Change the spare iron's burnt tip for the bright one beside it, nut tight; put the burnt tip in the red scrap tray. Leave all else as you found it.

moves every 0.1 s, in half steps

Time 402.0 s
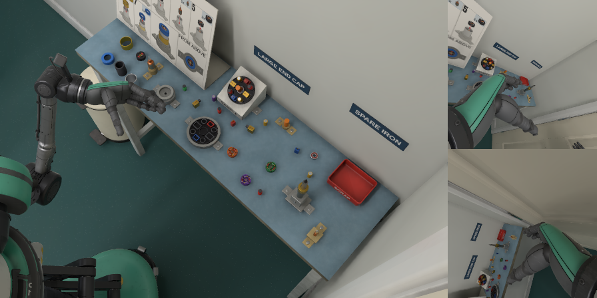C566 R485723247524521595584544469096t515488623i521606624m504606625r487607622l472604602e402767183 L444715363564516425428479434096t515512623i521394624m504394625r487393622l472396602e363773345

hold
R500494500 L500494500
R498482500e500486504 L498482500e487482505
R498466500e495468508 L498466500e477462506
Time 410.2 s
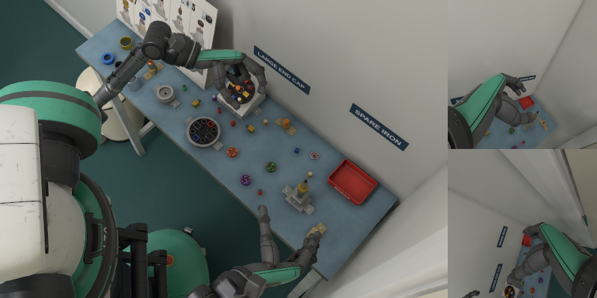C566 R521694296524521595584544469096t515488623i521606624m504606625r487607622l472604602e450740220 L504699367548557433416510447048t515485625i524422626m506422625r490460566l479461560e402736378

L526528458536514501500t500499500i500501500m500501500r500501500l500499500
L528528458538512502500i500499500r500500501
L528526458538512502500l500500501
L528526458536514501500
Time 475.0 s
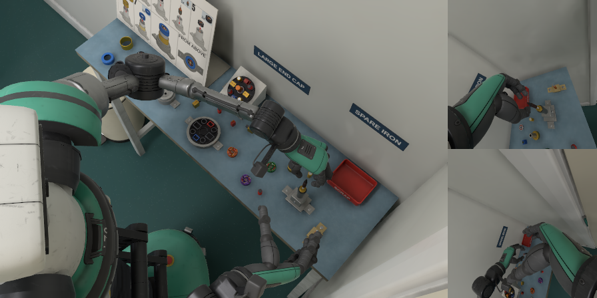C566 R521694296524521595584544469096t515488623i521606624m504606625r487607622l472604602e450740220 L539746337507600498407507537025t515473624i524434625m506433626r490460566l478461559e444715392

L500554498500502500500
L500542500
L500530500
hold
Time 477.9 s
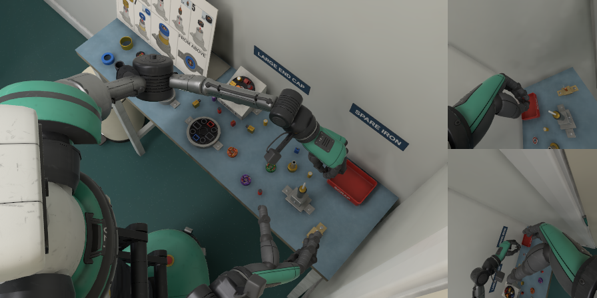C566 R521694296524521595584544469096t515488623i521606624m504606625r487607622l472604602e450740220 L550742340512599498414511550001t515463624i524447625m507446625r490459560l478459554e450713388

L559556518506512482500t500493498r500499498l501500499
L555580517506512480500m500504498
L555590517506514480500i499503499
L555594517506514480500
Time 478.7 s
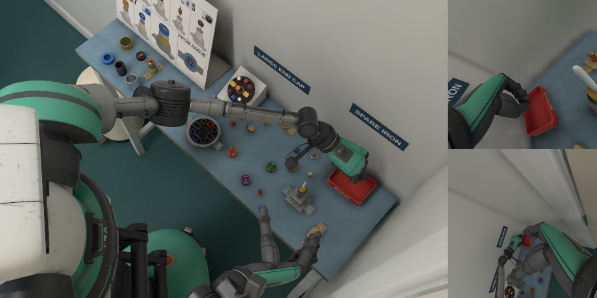C566 R521694296524521595584544469096t515488623i521606624m504606625r487607622l472604602e450740220 L573770348535594501429526566000t515462624i524448625m506447625r490458558l479459553e460718373

L516528503503504494500
L506514503
L502504502
hold
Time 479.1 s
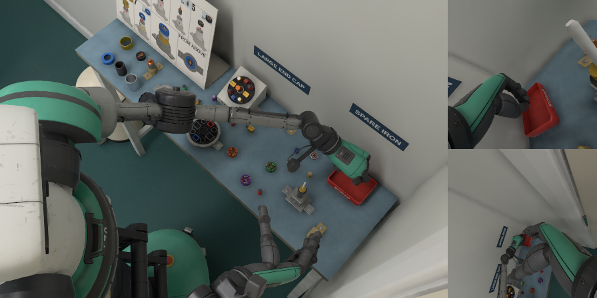C566 R521694296524521595584544469096t515488623i521606624m504606625r487607622l472604602e450740220 L576775349538592501432527568000t515462624i524448625m506447625r490458558l479459553e462717369

hold
L500508500
L500518500
L500526498
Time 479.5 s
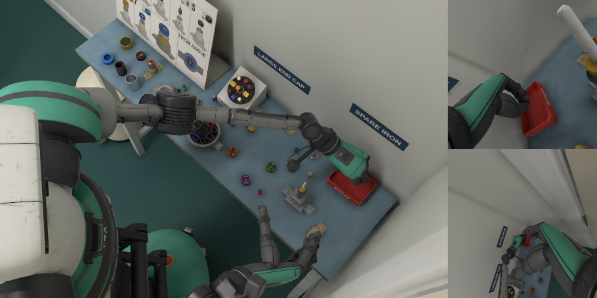C566 R521694296524521595584544469096t515488623i521606624m504606625r487607622l472604602e450740220 L576777349538592501432527568000t515462624i524448625m506447625r490458558l479459553e462717368

L500526498
L498520498
L498514500
hold
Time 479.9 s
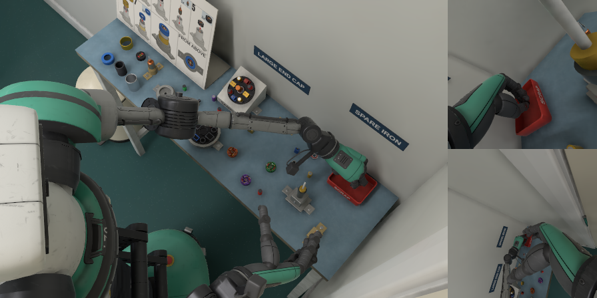C566 R521694296524521595584544469096t515488623i521606624m504606625r487607622l472604602e450740220 L576781348538592501432527568000t515462624i524448625m506447625r490458558l479459553e463718365

hold
hold
L500500500
Lt499495499i500501500
L500500500500498500500t500498500m500501500
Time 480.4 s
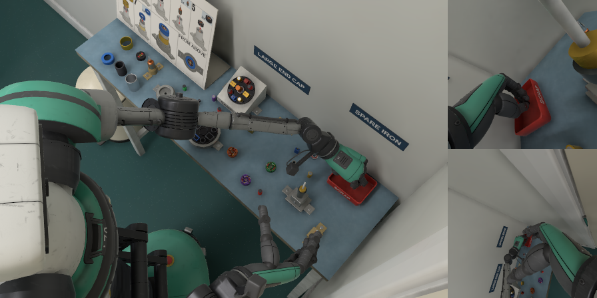C566 R521694296524521595584544469096t515488623i521606624m504606625r487607622l472604602e450740220 L576781348538592502432527568000t515462625i524447625m506447625r490458558l479459553e464718365

L500498500500496500500t500501500i500499500m500499500
L500500500500494500500m500498500
L500500500500494498500t500502500i500498500m500498500
L500498500500494498500t500502500i500497500m500497500
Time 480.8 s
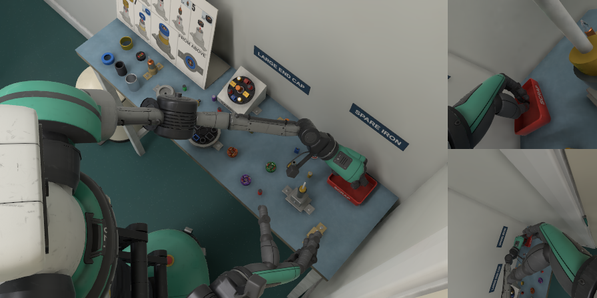C566 R521694296524521595584544469096t515488623i521606624m504606625r487607622l472604602e450740220 L576781348538592503429527565004t515464625i524446625m506445625r490458558l479459553e463718366

L500498500500494500500t500506500i500493500m500493500r500500501l500500501
L500498500500494500500t500510500i500488500m500489500r500502503l500501502
L500498498500494500500i500489500m500490500r500503504
L500482500500494500500r500502504
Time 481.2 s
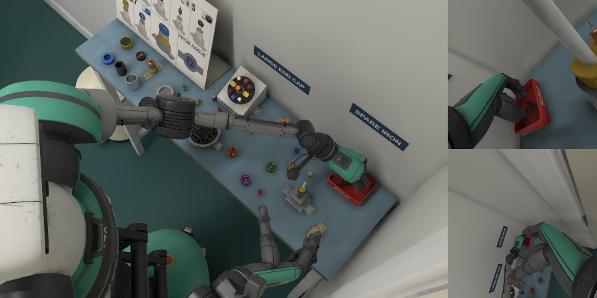C566 R521694296524521595584544469096t515488623i521606624m504606625r487607622l472604602e450740220 L576781348538592505426527562025t515473625i524434625m506433625r490461561l479460555e462719367

L500462500500494500500r500500502l500500502
L496444498500492500500r500500502
L493438491500492502500r500500502l500500502e484492539
L484450478497492506500l500500502e487494531
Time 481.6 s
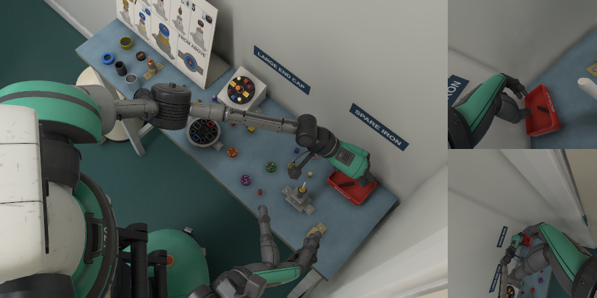C566 R521694296524521595584544469096t515488623i521606624m504606625r487607622l472604602e450740220 L575770347537592507423527558027t515475625i524432625m506432625r491461564l479460557e459719373

L475466464495492510500r500500502
L459482442493492515500r500499501l500500502
L447488427492492519500r500499501
L438494416492492521500l500501501
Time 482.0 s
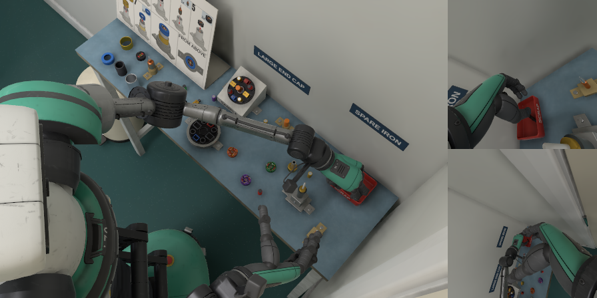C566 R521694296524521595584544469096t515488623i521606624m504606625r487607622l472604602e450740220 L566767335527596504418521553027t515475625i524432625m506432625r491460566l478460559e456720375

L436494414490490523500
L436494414490490523500
L437496418490490523500
L450502429492492519500
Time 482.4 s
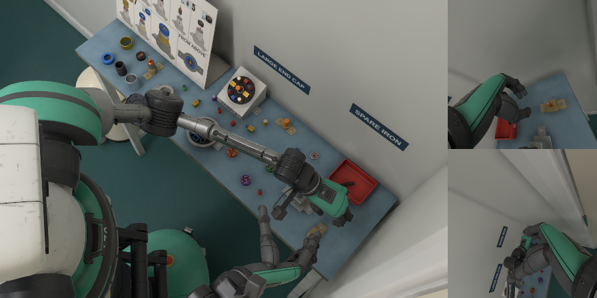C566 R521694296524521595584544469096t515488623i521606624m504606625r487607622l472604602e450740220 L553766318512599499412511546027t515475625i524432625m506432625r491460566l478461559e453725372

L463512448495494516500
L477530468495494510500
L487548485498492504500
L495558493500492500500
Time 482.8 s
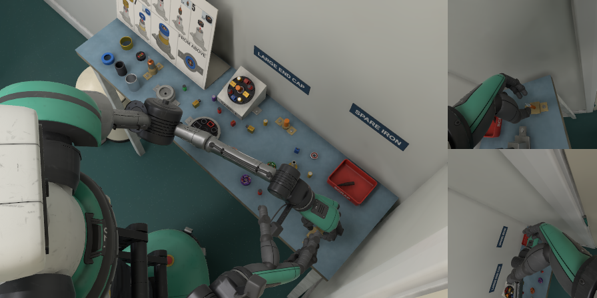C566 R521694296524521595584544469096t515488623i521606624m504606625r487607622l472604602e450740220 L548772312506600497409507541027t515475625i524432625m506432625r491460566l478461559e452728368

L498552498500494500500
L500540500500496500500
L500526500
L500514500
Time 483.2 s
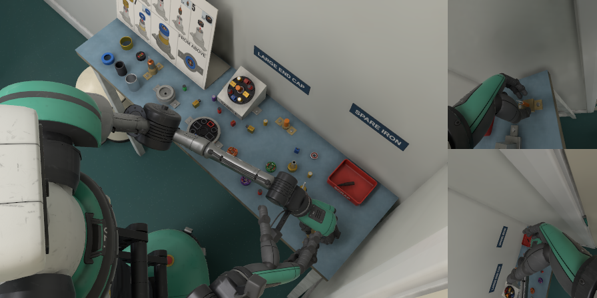C566 R521694296524521595584544469096t515488623i521606624m504606625r487607622l472604602e450740221 L548781311506600497408507539027t515475625i524432625m506432625r491460566l478461559e450730365

hold
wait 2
L500498504t500496499i500501500m500501500
L497498506t501492498i499503499m500503499r499500498l501499499
L497500506t500497499i500501500m500501500r499500500l501500500
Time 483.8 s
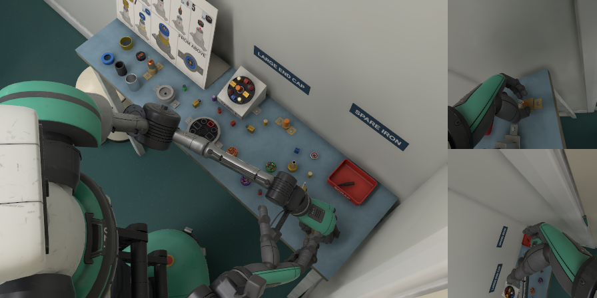C566 R521694296524521595584544469096t515488623i521606624m504606625r487607622l472604602e450740220 L548781312506600497408507539023t515471624i524433625m506433625r490460565l478461559e450730366

Lt500495499i500502499m500502499r500500499l500500499
Lt500496500r500500497l500500497
Li500502500l501500497
Lt500503501i500499501m500500501r500500502l500500502
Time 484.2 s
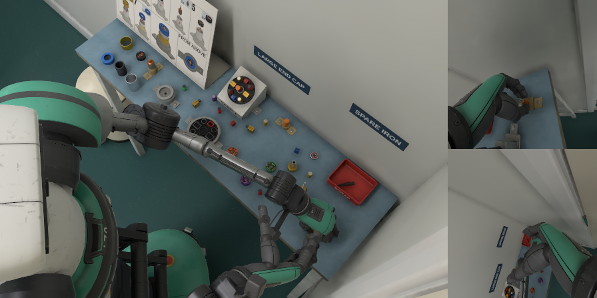C566 R521694296524521595584544469096t515488623i521606624m504606625r487607622l472604602e450740221 L548781313506600497408507539016t516466623i524435624m506435624r490460563l479461556e450730366

Lt499499501i500501501m500503501l500500503
L500498500i500503501
Li500504500m500504500
Lt500496500i500505500m500505500
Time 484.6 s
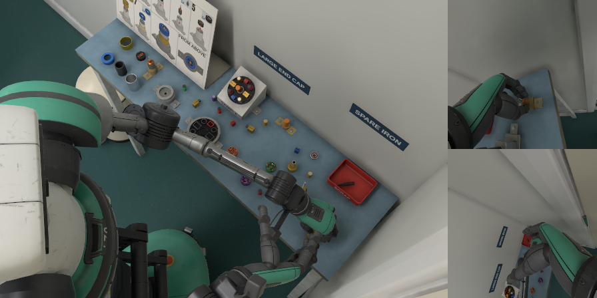C566 R521694296524521595584544469096t515488623i521606624m504606625r487607622l472604602e450740220 L548781312506600497408507539013t515466624i524438626m506438625r490460566l478461559e450730366

Lt500496500i500506500m500505500
Lt500496500i500505500m500505500
Lt500496500i500506500m500505500
Li500506500m500505500
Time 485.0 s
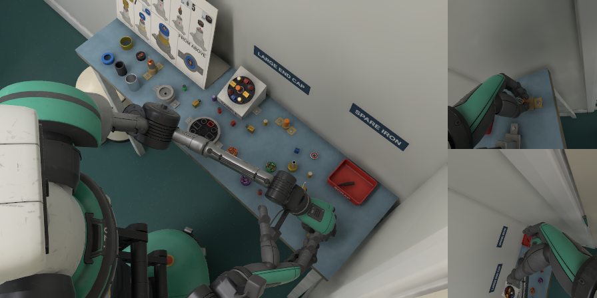C566 R521694296524521595584544469096t515488623i521606624m504606625r487607622l472604602e450740220 L548781313506600497408507539003t515462625i524444626m506443626r490460566l478461559e450730366

Lt500501500i500506500m500500499
Lt500495498i499501499m500502499
Lt501490497i499501498m500503498r500500497l501500498
L500498500t501491497
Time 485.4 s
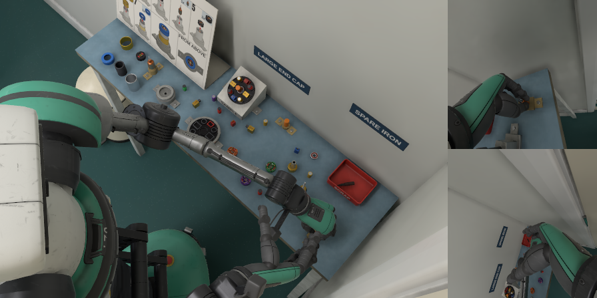C566 R521694296524521595584544469096t515488623i521606624m504606625r487607622l472604602e450740221 L548781313506600497408507539001t515461624i523447625m506444625r490460565l479461559e450730366

L500484500i500502499m500505498r500500497l501500497
L500466500r500500497
L500444504t499494498r500500497l500500498
L497430510r500500497l500500498
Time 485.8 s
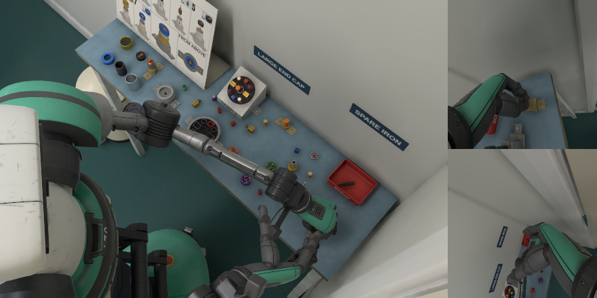C566 R521694296524521595584544469096t515488623i521606624m504606625r487607622l472604602e450740221 L548775313506600497408507539000t516460624i524447625m507444625r490460562l479461556e450729367

L491426527
L484430545r500499498l500499498
L478432560t499492498m499506498r500499498
L477432568t500491497i499503499m499506497r500499498l500499498
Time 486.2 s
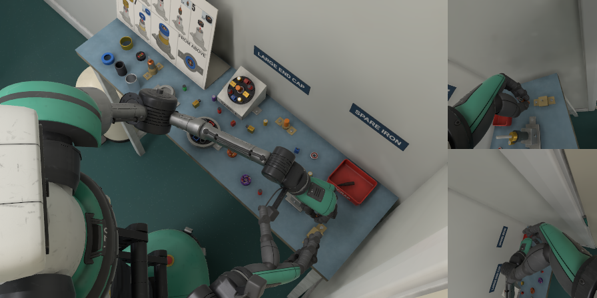C566 R521694296524521595584544469096t515488623i521606624m504606625r487607622l472604602e450740220 L546762319507600497408507539000t516460624i524447625m507444625r490460559l479460554e448726375

L478434566r500499498l500499498
L480440560m500506497
L483448551t499492497
L486458541r499499499l500499499
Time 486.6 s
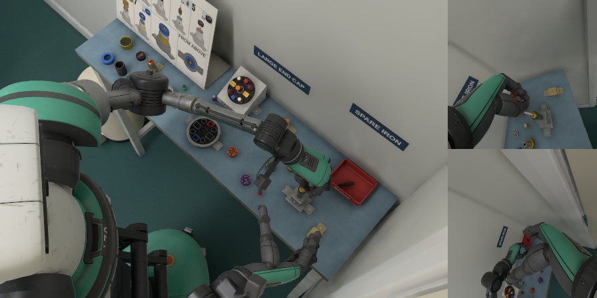C566 R521694296524521595584544469096t515488623i521606624m504606625r487607622l472604602e450740220 L541748333507600497408507539000t516459624i524447625m506444625r490459557l478459552e445722385

L491472529t499495499i499501500m500505498
L494482518
L497490510500498500500t499494498l501500501
Lr500500501l501501501
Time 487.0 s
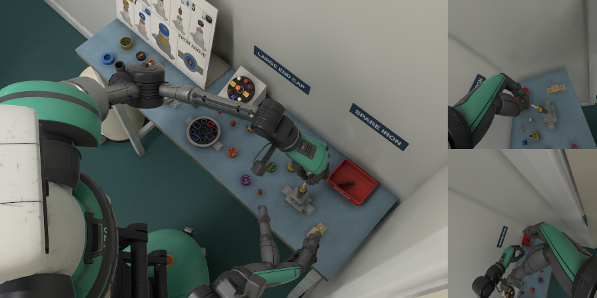C566 R521694296524521595584544469096t515488623i521606624m504606625r487607622l472604602e450740220 L540744337507600497408507538000t516460625i523447625m507444626r490458556l478458551e443720388

hold
hold
hold
L500502498
L498504498
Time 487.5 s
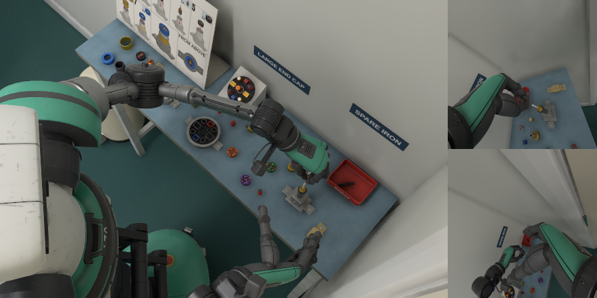C566 R521694296524521595584544469096t515488623i521606624m504606625r487607622l472604602e450740220 L539744337507600497408507538000t516460624i523447626m507444626r490458557l479459552e443720388

L496506500
L494506499502500500500
L496506500t498494498i500501499
L498508500
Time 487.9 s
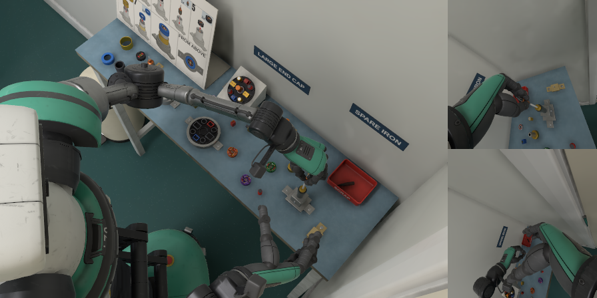C566 R521694296524521595584544469096t515488623i521606624m504606625r487607622l472604602e450740220 L539745337507600498408507538000t516460624i523447625m507444626r490458557l479459552e442720388

L500510500
L500512500
L500512500
L500512500
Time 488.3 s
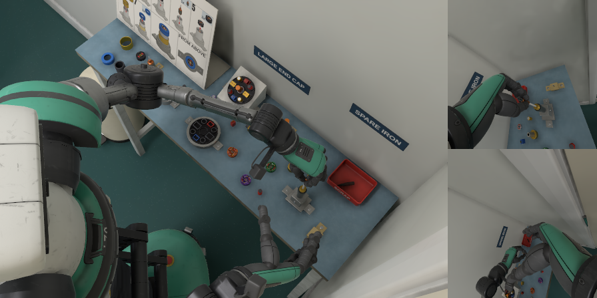C566 R521694296524521595584544469096t515488623i521606624m504606625r487607622l472604602e450740220 L539748337506600498408507538000t515460624i524447625m507444626r490458557l479459552e442721388

L500510500
L500510500
L500510500
L500512500
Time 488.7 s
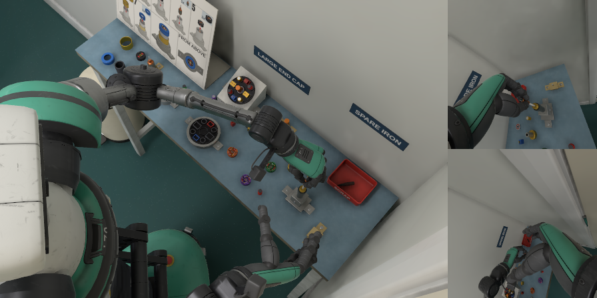C566 R521694296524521595584544469096t515488623i521606624m504606625r487607622l472604602e450740220 L539750337507600498408507538000t515460624i524447625m507444626r490458557l479459552e441721387

L500512500
L500512500
L500512500
L500512500
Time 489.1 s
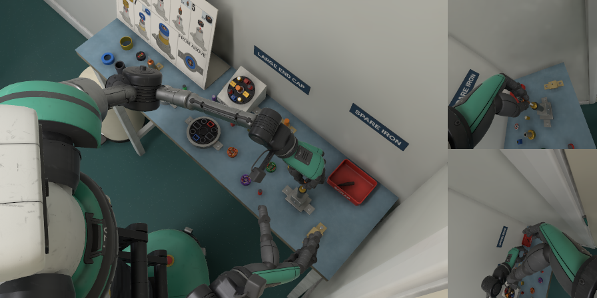C566 R521694296524521595584544469096t515488623i521606624m504606625r487607622l472604602e450740221 L539752337506600498408507538000t515460624i524447625m507444626r490458557l479459552e441722387

L500510500t498494498m499506497
L500510500
L500508500
L500506500
